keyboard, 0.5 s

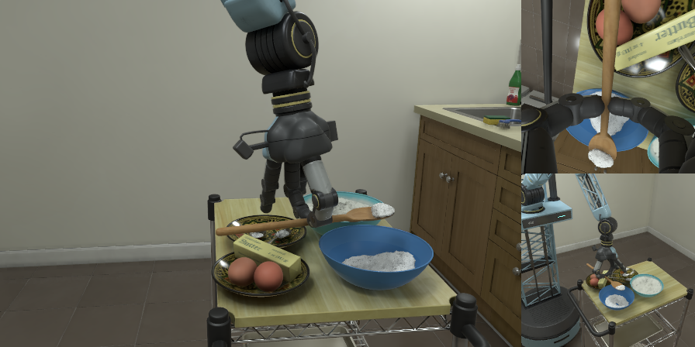R 80 284 705, 17 98 -12, -32 17 93, 3, tips 0 -16 157, 30 126 156, 0 10 159, -30 126 155. Camera 392, 0 28 96, 100 0 0

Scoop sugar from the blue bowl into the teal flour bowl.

> a15 r3 w81 l1 x3
